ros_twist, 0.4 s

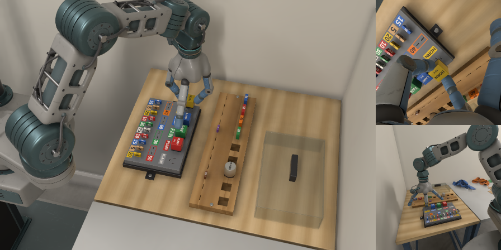R 461 289 889, 0 -1 -100, 100 0 0, 24, tips 0 -21 158, 111 0 147, 0 22 158, -117 0 145. Base. Camera 675 -619 1833, -15 64 -75, 97 24 1

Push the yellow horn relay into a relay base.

twist: {linear: {x: -0.002, y: 0.002, z: -0.029}, angular: {x: 0.00, y: 0.00, z: 0.00}}
gripper: {position: 0.009}
thumb: {thumb_x: 0.000, thumb_y: 0.000, thumb_z: 0.000}
index: {index_x: 0.000, index_y: 0.000, index_z: 0.000}
middle: {middle_x: 0.000, middle_y: 0.000, middle_z: 0.000}
ring: {ring_x: 0.000, ring_y: 0.000, ring_z: 0.000}
cmd_vel: {linear: {x: 0.000, y: 0.000}, angular: {z: 0.000}}
